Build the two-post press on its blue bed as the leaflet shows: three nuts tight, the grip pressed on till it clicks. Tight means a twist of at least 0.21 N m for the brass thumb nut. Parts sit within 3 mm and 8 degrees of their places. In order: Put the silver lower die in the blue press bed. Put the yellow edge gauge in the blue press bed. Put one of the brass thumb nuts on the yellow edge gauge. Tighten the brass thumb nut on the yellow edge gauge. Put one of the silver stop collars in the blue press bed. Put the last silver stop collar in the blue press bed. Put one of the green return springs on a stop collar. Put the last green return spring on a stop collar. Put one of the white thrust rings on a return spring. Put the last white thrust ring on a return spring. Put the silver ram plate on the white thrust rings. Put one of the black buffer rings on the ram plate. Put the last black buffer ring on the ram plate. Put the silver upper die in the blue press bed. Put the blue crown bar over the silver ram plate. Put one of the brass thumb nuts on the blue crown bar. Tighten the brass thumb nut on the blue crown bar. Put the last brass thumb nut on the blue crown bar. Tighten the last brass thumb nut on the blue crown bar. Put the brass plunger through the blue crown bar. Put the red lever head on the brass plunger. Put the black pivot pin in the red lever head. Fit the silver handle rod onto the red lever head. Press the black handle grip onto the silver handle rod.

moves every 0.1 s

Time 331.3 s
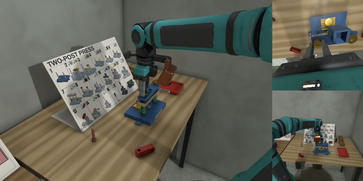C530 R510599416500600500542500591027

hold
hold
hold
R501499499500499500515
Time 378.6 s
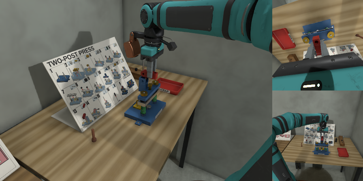C530 R517585428500600500450500413019

R501499499
hold
hold
hold
hold
R501498498
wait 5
R501499499498499501500
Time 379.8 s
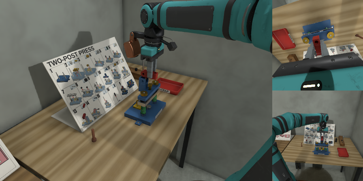C530 R517585428500600500450500413019

R501500499495500503500
R501501499492500505500
R501502499491500506500
R500503499493500504500
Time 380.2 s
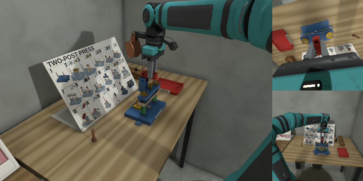C530 R517585428496600493451492413019

R500503499
R501502500498500501500
hold
R502499500501500500500
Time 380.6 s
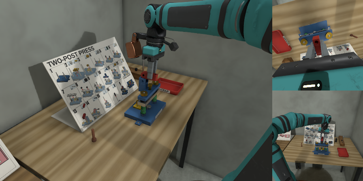C530 R517586428494599489451488414019

R501499500503500498500
R501499500505500497500
R500500499506500497500
R501500499506500497500
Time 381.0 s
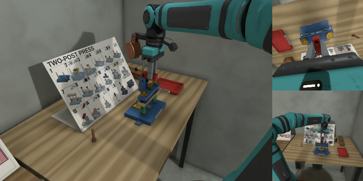C530 R517587428496600493451492413019

R501500499506500497500
R501502499505500498500
R500504499504500498500
R500508498
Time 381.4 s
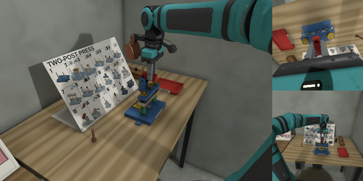C530 R517588428499600499451498413019

R500511499
R501512499
R501512499
hold
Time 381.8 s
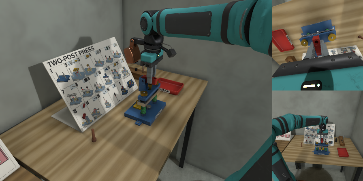C530 R517591428500600500451500413019

hold
hold
hold
R501500499500500500515
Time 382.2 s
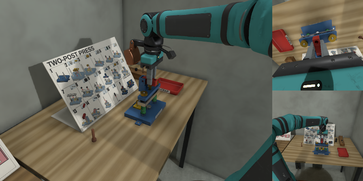C530 R517592428500600500451500413019

R501500499500500500510
hold
hold
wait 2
R500493499
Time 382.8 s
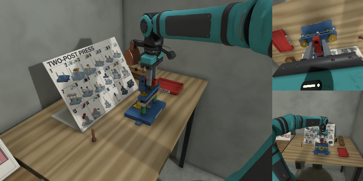C530 R517593427500600500451500413029

R501487499
R501478499
R500471502501499501500
R495466516502494503500
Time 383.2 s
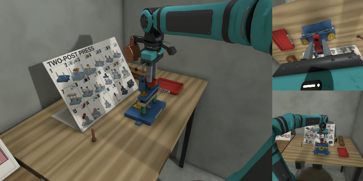C530 R517588427500600500451500413029

R489463533503488506504
R484468550503483508500
R481475560503481509500
R479483565503480510500
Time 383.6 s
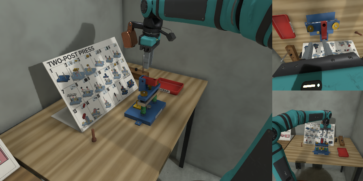C530 R513577440492600502465499407033

R479489567503480511500
R479493568503480511500
R480497568503480511503
R481500568502480511500
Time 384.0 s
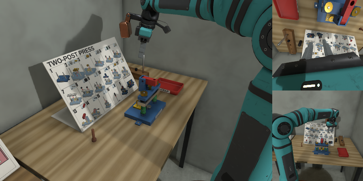C530 R506575461480598502486499401036

R482503567501480511496
R483506567501480511500
R484509566500480511500
R486514565499480511500
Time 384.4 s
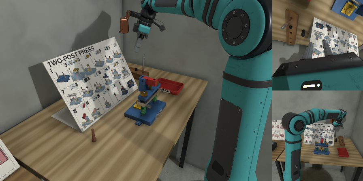C530 R501576480471596498505499400032

R488519564498480511500
R490525561498480511500
R493530558498480511500
R497538552497480511500
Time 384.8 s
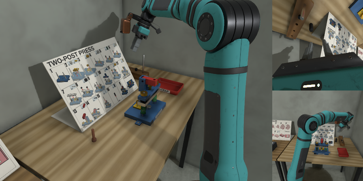C530 R497584503460591487530499405032

R502545546496480511500
R508552536495480510500
R512555525495481509500
R513550514496485508500
